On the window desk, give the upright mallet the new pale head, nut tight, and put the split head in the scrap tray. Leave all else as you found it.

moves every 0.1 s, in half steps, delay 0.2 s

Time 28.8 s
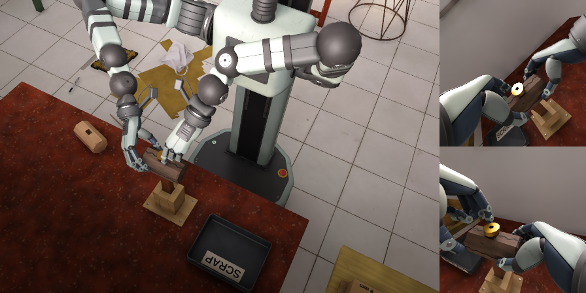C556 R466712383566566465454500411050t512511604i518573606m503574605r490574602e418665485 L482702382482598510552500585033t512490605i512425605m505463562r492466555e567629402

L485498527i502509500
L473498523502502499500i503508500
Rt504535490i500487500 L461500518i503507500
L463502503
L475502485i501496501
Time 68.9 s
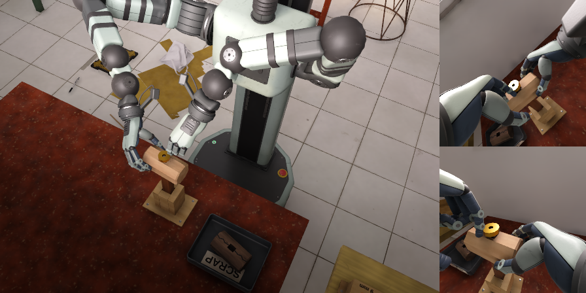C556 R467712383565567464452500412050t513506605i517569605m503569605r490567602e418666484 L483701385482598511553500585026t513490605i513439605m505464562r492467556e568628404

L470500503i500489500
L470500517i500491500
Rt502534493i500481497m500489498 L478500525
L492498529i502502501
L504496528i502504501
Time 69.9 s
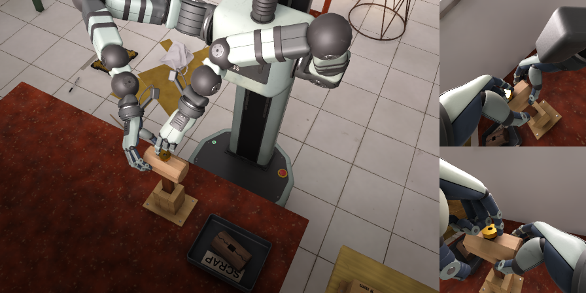C556 R467712383566566465453500412050t512506604i518568605m503569605r490567602e418666484 L478702389482598511553500585033t513490605i514424605m505464562r492467556e562628406

L524500476i498503499
L512500471i498500500
L504500470i499497500
L491500476i499494500
L480498483i499493500
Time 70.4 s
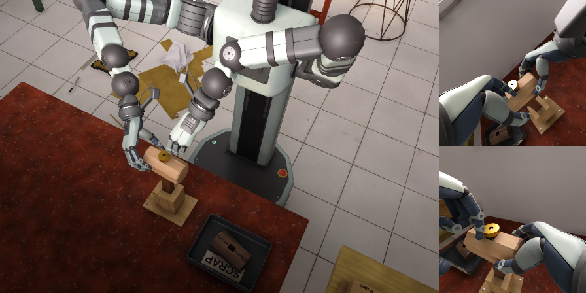C556 R467712383566567464452500412050t513506604i518569605m503569605r490567602e418666484 L483702386482598511553500585026t513490605i513439605m505464562r492467556e568628404

L473498493i500491500
L471498502i500491501
L478500511i501493501
L490500509
Li502502500
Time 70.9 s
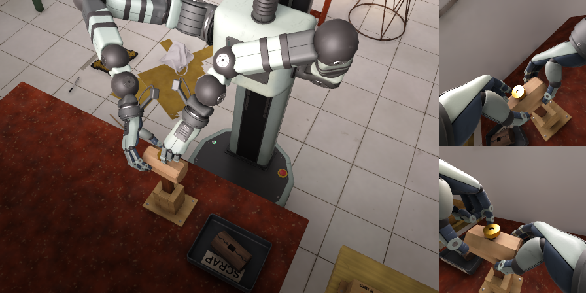C556 R467712383566567465452500412050t512506604i518569605m503569605r489567602e418667485 L479702382482598511552500586031t513490605i511429605m505464562r492467556e564629404

hold
Li501504500
Li501504500
Li501505500
L497498509i501505500
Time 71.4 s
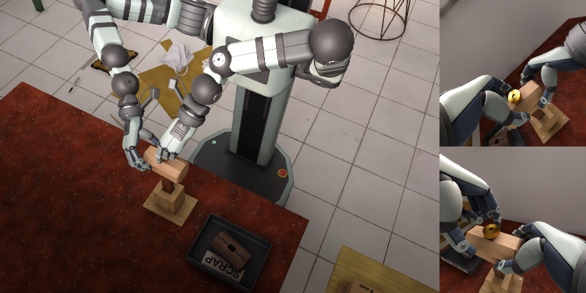C556 R467712383566567465453500412050t512506604i518569605m503569605r489567602e418666484 L478702383482598511552500585032t513490605i513428605m505464562r492467556e563629404

L493498519i501506500
L495498526i500506500
L503498532i500507500
L515498529i500508500e504498501
L525498522499500498500i500509499
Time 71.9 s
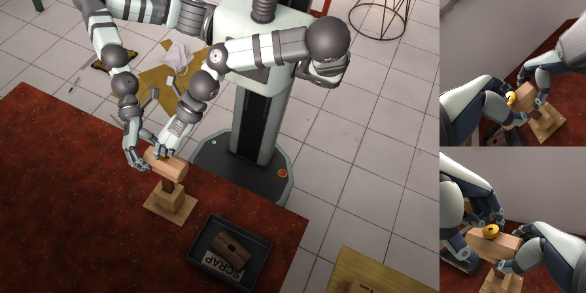C556 R467712383566566465453500412050t512506604i518568605m503569605r490567602e418666485 L476702386482598511552500585032t513490605i513428605m505464562r492467556e561629405

L533500511i499508499
L535500500
L532500488
L525500478i499499500
L512500476i499497501
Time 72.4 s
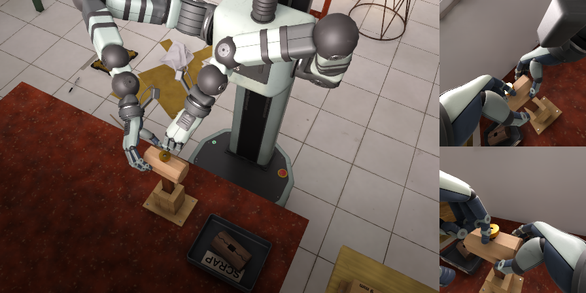C556 R467712383566567464453500412050t513506604i518569605m503569605r490567602e418666484 L482702389483598510553500585027t513490605i513437605m505464562r492467556e565628405

L503500474i499495501
L491498476i500495501
L482498480i500493500
L475498493i500493500
L472498504i501493500
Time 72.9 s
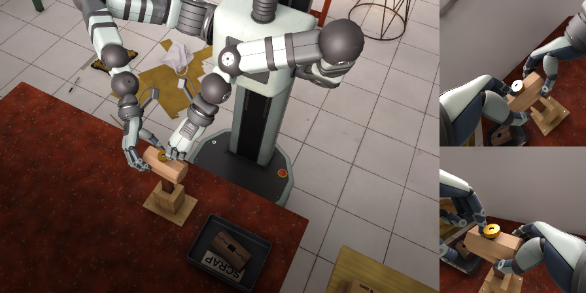C556 R467712383566567464452500412050t513506604i518569605m503569605r490567602e418666484 L483702383483598511552500585027t513490605i512436605m505464562r492467556e567629403

L474498516i502495500
L478498523
L487500520i502502500
Li502505501
Li501505501
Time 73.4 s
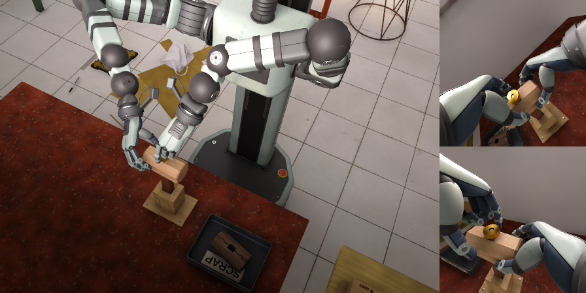C556 R467712383566566465453500412050t512506604i518569605m503569605r490567602e418666485 L476702384483598511552500585033t513490605i512425605m505464562r492467556e562630404

Li500505500
Li499505500
Li499505500
L506498505i499505500
L507498508
L508498512i500506500
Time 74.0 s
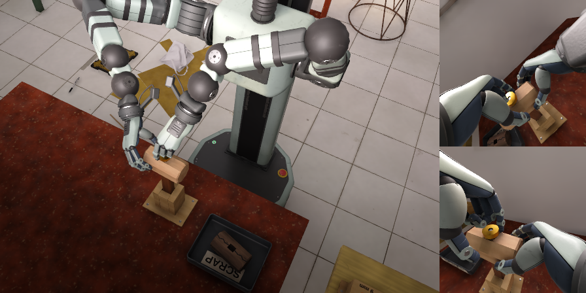C556 R467712383566566465453500412050t512506604i518568605m503569605r490567602e418666484 L476702385483598511553500585031t513490605i513429606m505464562r492467556e561630405

L508498514501500502500
L508498514i500508499
L512498513i499509499
L514498511i499509499
L517498509
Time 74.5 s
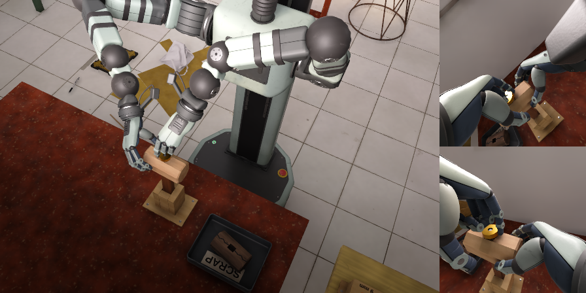C556 R467712383566566465453500412050t512506604i518568605m503569605r490567602e418666484 L476702387482598511553500585031t513490605i514429605m505464562r492467556e562629405

L517498508
L516498506i498503500
L517500501
L516500499i498499500
L518500497i498497500
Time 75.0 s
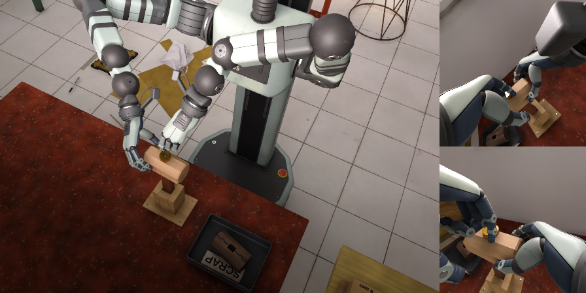C556 R467712383566566465453500412050t513506604i518569605m503569605r490567602e418666484 L479702389482598511553500585027t513490605i513437605m505464562r492467556e563628406

L518500497i498495500
L515500495i499494501
L512500492i499494501
L512500490i499494500
L511500488i499494500
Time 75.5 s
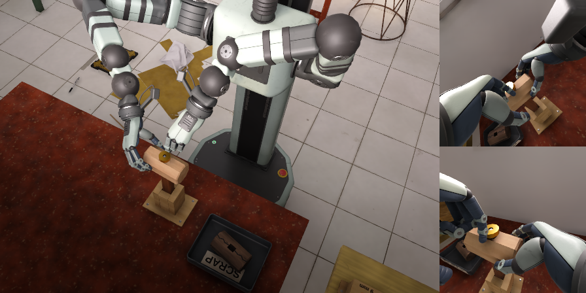C556 R467712383566566464452500412050t513506604i518569605m503569605r490567602e418666484 L482702389482598511553500585028t513490605i512435605m505464562r492467556e566628405

L511500486i499493500
L506500486i499492500
L502500487i499492499
L500500487
L500500485i500492499
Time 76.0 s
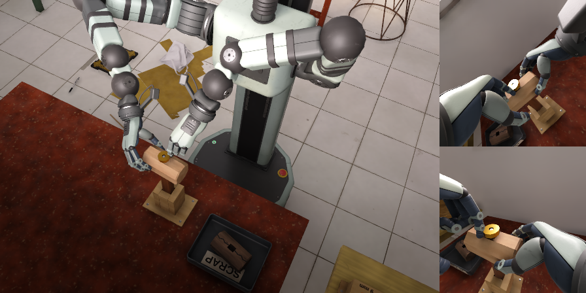C556 R467712383565567464452500412050t513506604i518569605m503569605r490567602e418666484 L483702386482598511553500585028t513490605i512434606m505464562r492467556e568628404

L497498488i501492500
L493498492
L490498495i501496500
L490498495
L491498497i502499500
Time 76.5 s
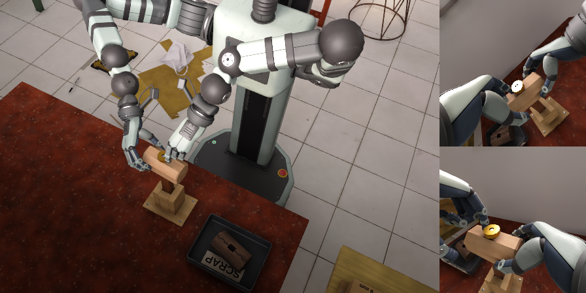C556 R467712383566567464452500412050t513506604i518569605m503569605r490567602e418666484 L483702383482598511552500585031t513490605i511428605m505464562r492467556e567629403

L490498501i502501501
L488500503i502503501
L491500505i501504501
L492500507i501505500
L492498509i501506500
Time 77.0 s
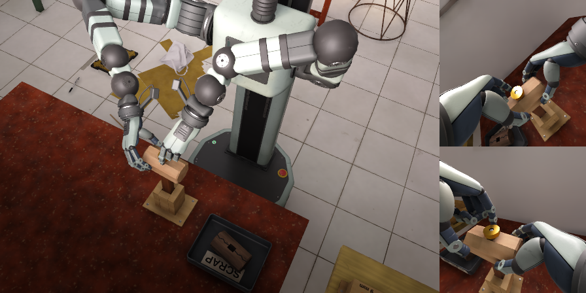C556 R467712383566567465453500412050t512506604i518569605m503569605r490567602e418666485 L479702382482598511552500585033t513490605i513426605m505464562r492467556e565629403

L493498512i501507500
L496498514i501508500
L496498516
L498498515i502510500
L501498516e496504495
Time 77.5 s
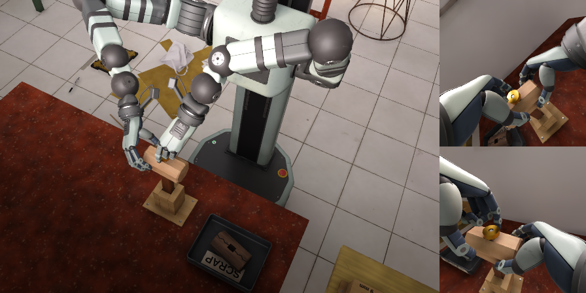C556 R467712383566566465453500412050t512506604i518568605m503569605r490567602e418666485 L477702384482598511552500585032t513490605i512427605m505464562r492467556e562629404

L505498517i501511499
L508498514i500511499
L510498514i499510499
L514498511i499509499
L515498508
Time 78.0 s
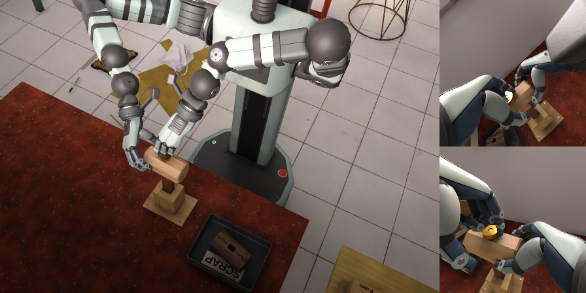C556 R467712383566566465453500412050t512506604i518568605m503569605r490567602e418666484 L476702387482598511553500585029t513490605i515432605m505464562r492467556e562629404

L517498508i498503500
L516498506i498500500
L518500503i498498501
L516500499i498497501
L518500497i498496501
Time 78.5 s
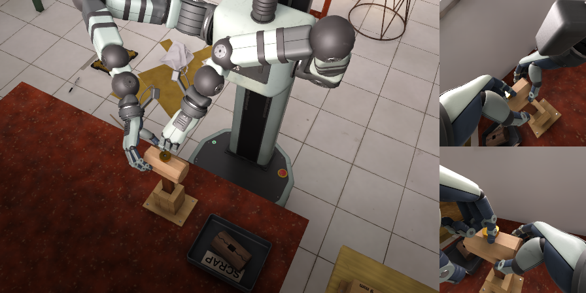C556 R467712383566566465453500412050t512506604i518569605m503569605r490567602e418666484 L479702389482598511553500585026t513490605i513438605m505464562r492467556e563628405

L518500497i498495500
L517500495
L516500491i498495499
L513498488i499494499
L511498488i499494500
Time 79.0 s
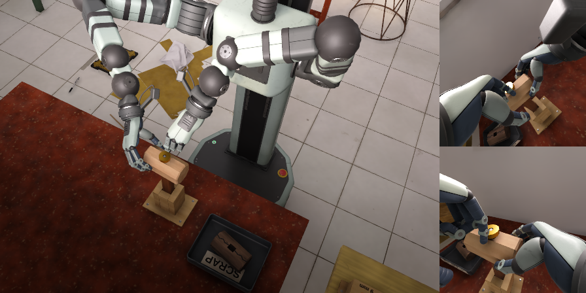C556 R467712383566566464452500412050t513506604i518569605m503569605r490567602e418666484 L482702389482598511553500585028t513490605i512435605m505464562r492467556e566628404

L509498489i500493500
L507500488
L504500486i500492500
Rt500534493i499480497m501488498r500494498 L502500485i499491500
L499500484i499489500
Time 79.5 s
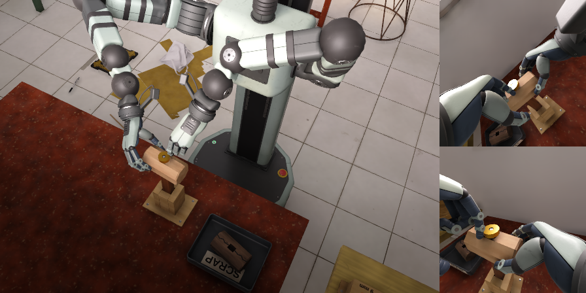C556 R467712383565567464452500412050t513506605i518569605m503569605r489567602e418666484 L483702387482598511553500585027t513490605i513436605m505464562r492467556e568628403

L497500482i498487500
R502500499500500500500t499535492i500478496m501487497 L502500501500500500500i498484500
Li498481500
Li498481499
Li499484499
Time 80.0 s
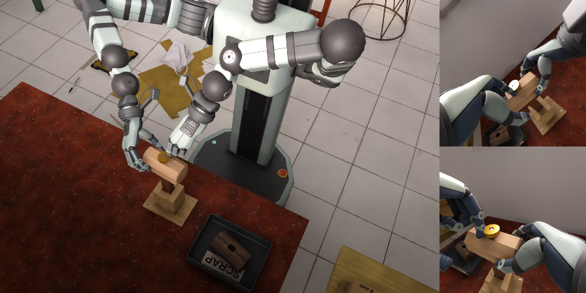C556 R467712382566566464452500412050t513507605i517569605m504569605r489567602e418666484 L483702386482598511554500584028t513490605i513436605m505464562r492467556e568629403

Li499484498
Li499483498
hold
L503498497i499483498
L506494500501498502500t500498500i500493500
L503482497505494511500t500497499i500501500
L499470490508492521500t500491499i501511500m500500499r500499498
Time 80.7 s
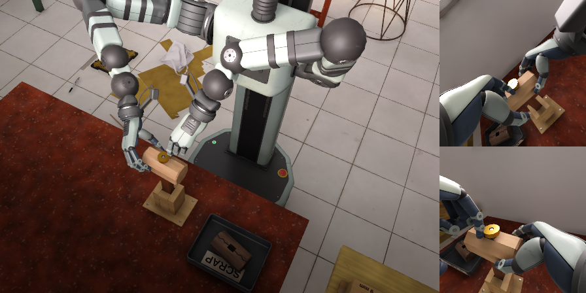C556 R466712382566566464452500412050t513507605i517569605m504569605r489567602e418667484 L484702387482598511554500584030t513490605i513432605m505464562r492467556e568628403

L493472483512490526500t501484498i502517498m500500497r500500497
L489486478514490527500t501481496i502520496
L484496474515488529500t499506501i499493501m500500502r500500502
L481502472513488530500m500500502
L482504474513488530500t499513502i499487502m500500502r500500502
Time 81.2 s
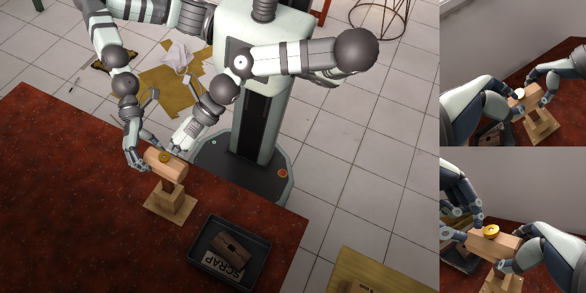C556 R467712383566566464452500412050t513507605i518569605m504569605r489567601e418666484 L481698383463591518547501588003t514473602i514450603m505464560r492466553e574630399

L487506477513490530500
L494512485511490524500
L501518496510492520500
L504522501508494519500
L505520503507494517500
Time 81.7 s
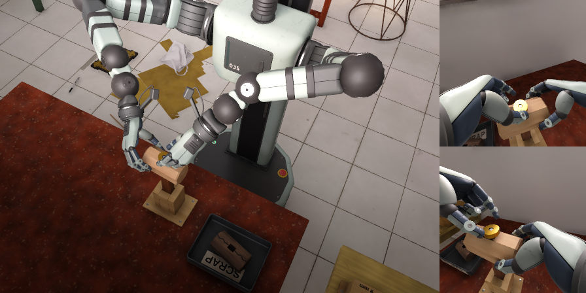C556 R467712382566566464452500412050t513507605i518569605m504569605r489567601e418666484 L476699377441577523538501593025t512487605i513435606m505464562r492466556e578638390

R502498501 L502510501
hold
Rt499535492i499479496r502494499
hold
hold
